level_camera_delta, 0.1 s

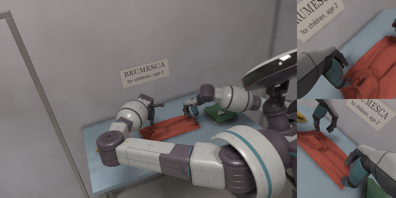R 153 945 1240, 0 100 0, -56 0 83, 48, tips 21 24 153, 30 92 154, 6 92 154. L -108 947 1252, -1 100 -1, 8 0 -100, 48, tips 21 -24 153, 30 -92 154, 6 -92 155. Base. Camera 1030, -7 53 85, 99 13 0

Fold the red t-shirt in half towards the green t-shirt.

R488490496500484500499t500500500i500500500m500500500 L489494498499515499499t500500500i500500500m500500500 B500500500
